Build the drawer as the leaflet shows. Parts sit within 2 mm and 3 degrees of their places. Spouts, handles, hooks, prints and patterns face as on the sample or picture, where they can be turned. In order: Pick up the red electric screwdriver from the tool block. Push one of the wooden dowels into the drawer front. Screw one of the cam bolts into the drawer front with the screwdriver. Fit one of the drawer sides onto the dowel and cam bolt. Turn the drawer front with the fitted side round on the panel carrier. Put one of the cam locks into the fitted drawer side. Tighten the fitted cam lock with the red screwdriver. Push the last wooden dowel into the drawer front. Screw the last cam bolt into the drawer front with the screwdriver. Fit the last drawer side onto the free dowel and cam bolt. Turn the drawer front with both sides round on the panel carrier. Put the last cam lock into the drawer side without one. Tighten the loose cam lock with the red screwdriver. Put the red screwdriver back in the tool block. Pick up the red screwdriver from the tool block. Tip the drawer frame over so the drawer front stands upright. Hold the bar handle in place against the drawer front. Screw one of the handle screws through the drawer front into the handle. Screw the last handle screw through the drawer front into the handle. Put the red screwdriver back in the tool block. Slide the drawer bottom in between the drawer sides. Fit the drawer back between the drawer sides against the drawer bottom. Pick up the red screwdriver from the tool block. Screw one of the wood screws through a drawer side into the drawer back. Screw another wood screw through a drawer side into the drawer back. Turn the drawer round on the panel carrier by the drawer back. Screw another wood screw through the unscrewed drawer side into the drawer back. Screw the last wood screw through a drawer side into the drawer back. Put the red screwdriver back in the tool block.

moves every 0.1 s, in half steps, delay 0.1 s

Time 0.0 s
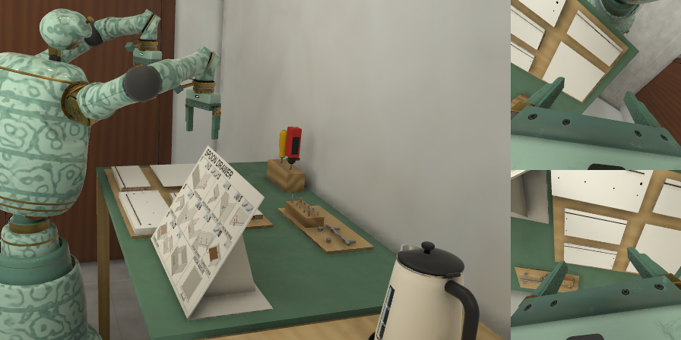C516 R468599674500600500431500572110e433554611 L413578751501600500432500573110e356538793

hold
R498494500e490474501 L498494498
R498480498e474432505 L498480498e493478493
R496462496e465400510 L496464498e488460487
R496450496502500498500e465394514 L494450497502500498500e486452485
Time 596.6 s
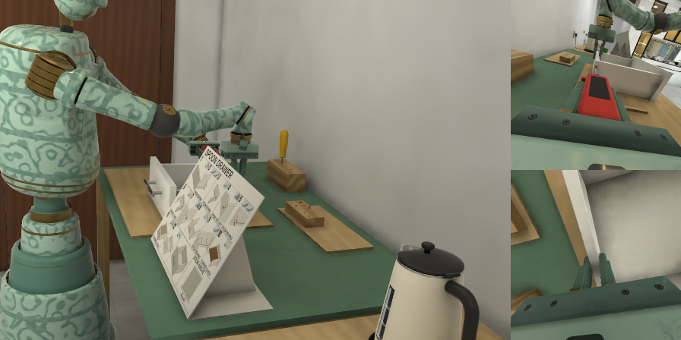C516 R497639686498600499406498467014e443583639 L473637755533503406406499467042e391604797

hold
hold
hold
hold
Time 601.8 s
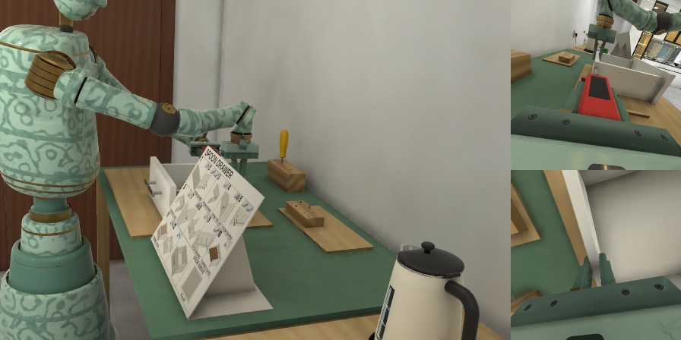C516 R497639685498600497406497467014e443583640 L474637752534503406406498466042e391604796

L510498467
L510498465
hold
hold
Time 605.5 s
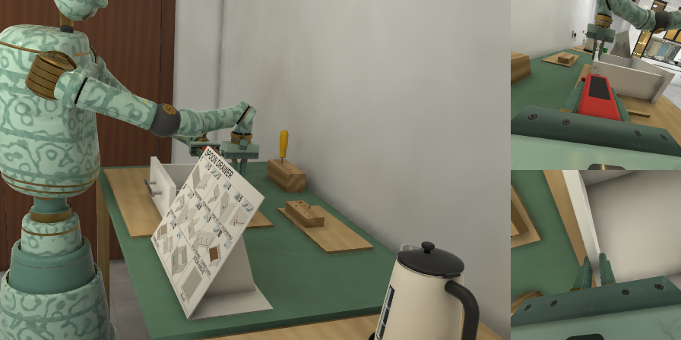C516 R497639685498600498405497468014e443583639 L474637752533503406406500467042e391604796

R500494498500500500500
hold
hold
hold
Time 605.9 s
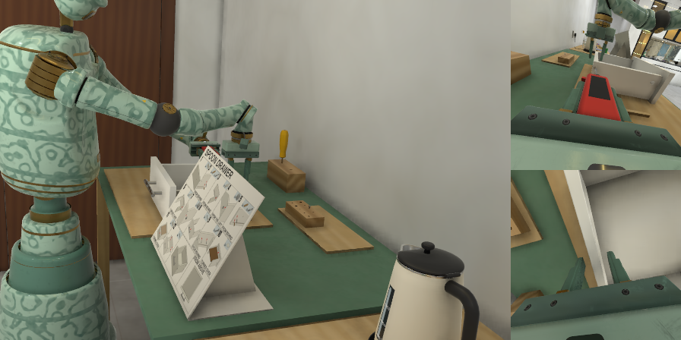C516 R498638685498600498405497468041e444582639 L474637752533503406406500467042e391604796

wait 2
R498482500 L494496517
R498464500 L488492533502500500500
R500446502 L490472537510498503500
R500438502 L495450530515498506500
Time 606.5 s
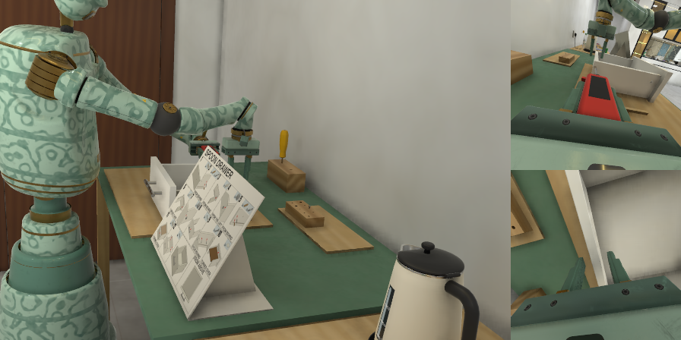C516 R498634685498600498405497468041e444581638 L473636755533503406406500467042e390603797

R498436502502502502500 L502432522521498506500
R498442502 L506424515525498507500
R498456502502500504500 L507428511523498509500
R498468502 L505438511519498506500
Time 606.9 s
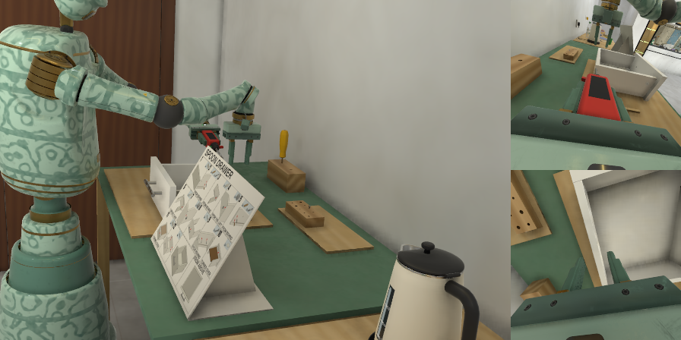C516 R498622685497600499405497468041e446576638 L473624760534520408406501465042e385593807

R498482500 L503454508514500504500
L501466506510500503500
L502480502506500503500
hold
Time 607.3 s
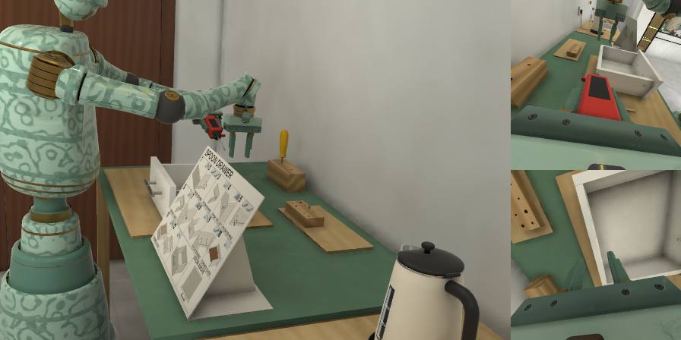C516 R497617686496600499405496468041e446573638 L474614762534532411406501465042e384585812

hold
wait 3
L498498498
hold
hold
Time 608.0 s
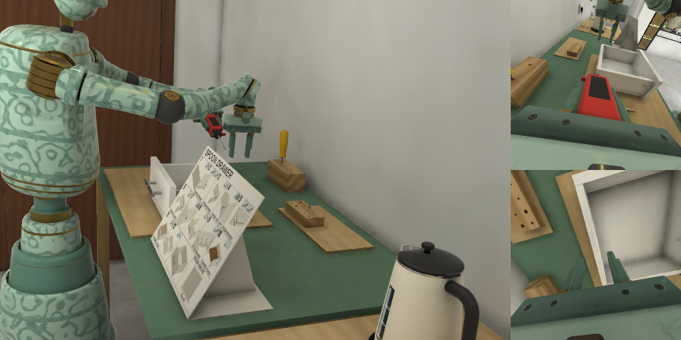C516 R497617686496600499405496468041e446573638 L474613762533533412406501465042e384585812

hold
B501499498
B503498494
B507496487
B510493480
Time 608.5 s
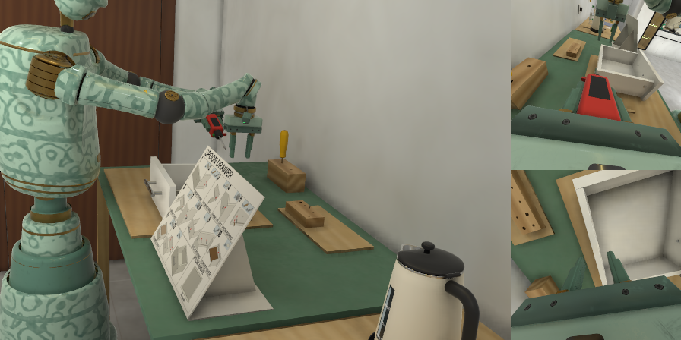C516 R499617682496600499405496470041e447573636 L476613759532533411406501467042e388585811

B513491473
B516489468
B519487463
B521485459
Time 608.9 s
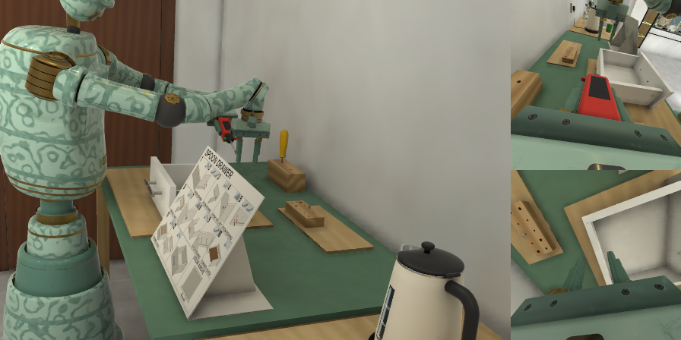C516 R505617664496600499402496479041e449573623 L490613743523533408403501475042e407585802

B522484456
B523484454
B524483452
B523483453
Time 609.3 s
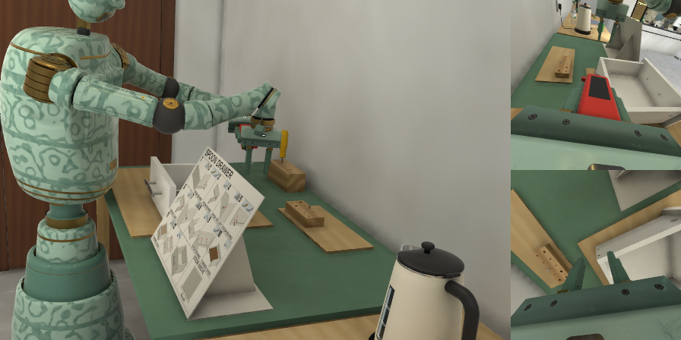C516 R512617637496600500400496492041e451573603 L508613717510533406401501489042e433585787

B522484455
B521485458
B520486461
B518488465
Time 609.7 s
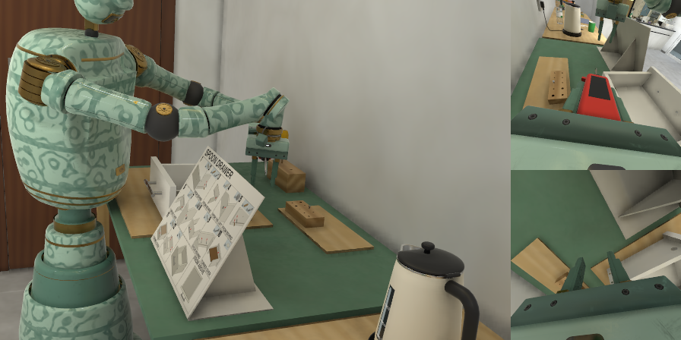C516 R514617613496600500400496504041e450573589 L519613693500533406400501501042e451585774

B515490470
B512492476
R497496503 B509494483
B505496490
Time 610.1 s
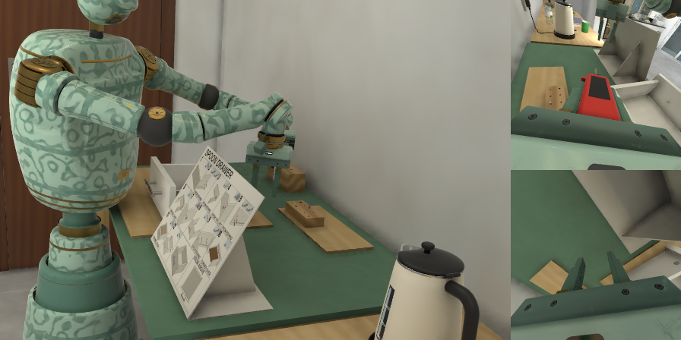C516 R514617595496600501401496513041e448573575 L526613674491533406400501509042e468585759

hold
hold
hold
hold
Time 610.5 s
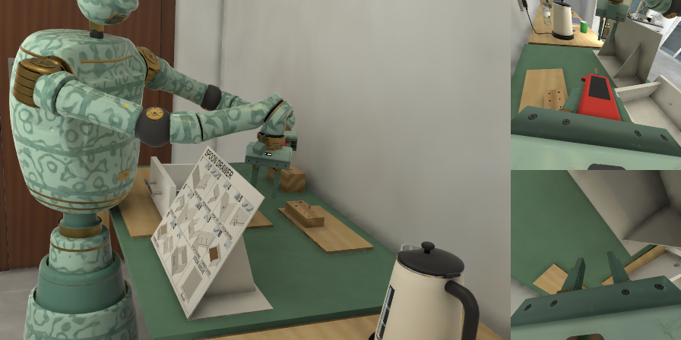C516 R514617594496600501401496513041e447573574 L527613673491533406400501510042e468585758

hold
hold
hold
L502498499506500500500
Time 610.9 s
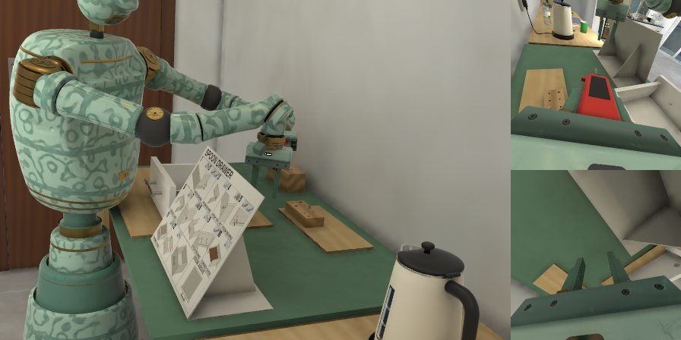C516 R514617594496600501401496513041e447573574 L527613673491533406400501510042e468585758

L508498497514502497500
L511496494522502496500
L515494495526502497500
L515494495530502495500
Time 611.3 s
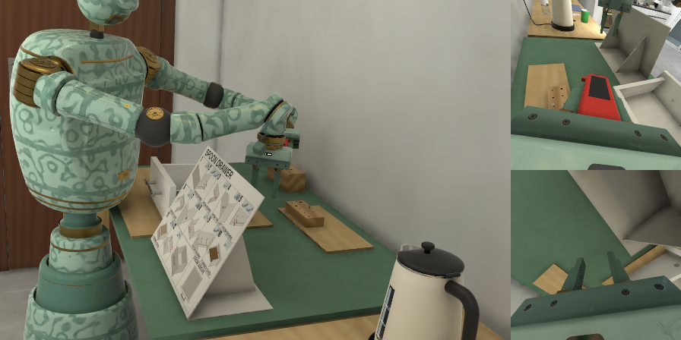C516 R514617594496600501401496513041e447573574 L529613672490546412401501511042e472581756

L516494496534502494500
L518494496536502493500
L516492496537502495500
L516492498535502496500
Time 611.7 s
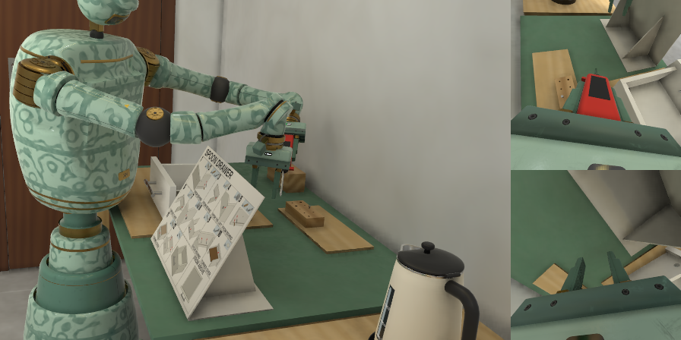C516 R514617594496600501401496513041e447573574 L533613671491566425401502513042e476576752

L518490498534502494500
L519490499536502493500
L520490497537502495500
L522490496537502495500
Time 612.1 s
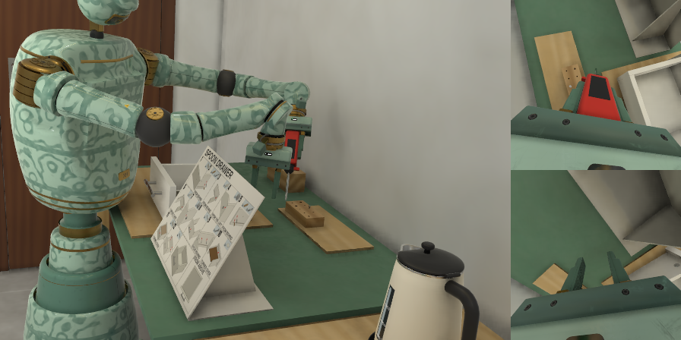C516 R514617594496600501401496513041e447573574 L538611671493585448401501515042e484567743

L525488497536502493500
L528488496536502493500
L530488495536502493500
L536488493534502494500
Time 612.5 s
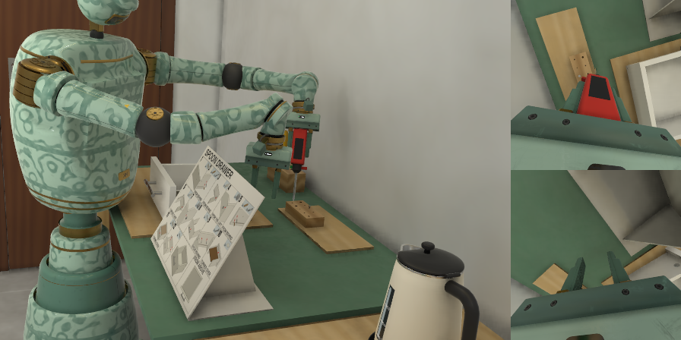C516 R514617594496600501401496513041e447573574 L543610670496595469401501516042e488561734

L538486493532502495500
L535488491530502495500
L531490493526502495500
L525490493520502497500
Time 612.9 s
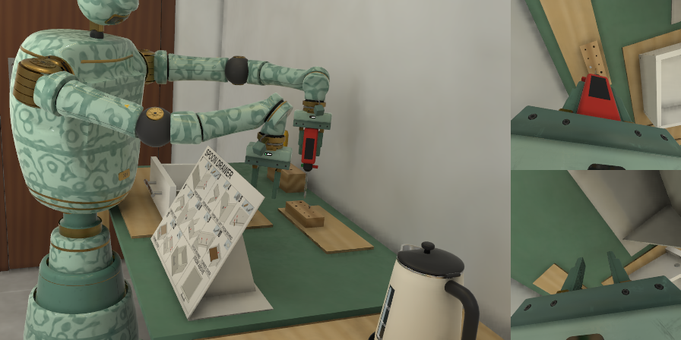C516 R514617594496600501401496513041e447573574 L551608668499600492402500517042e492554717

L517492494514500497500
L508494497
hold
hold
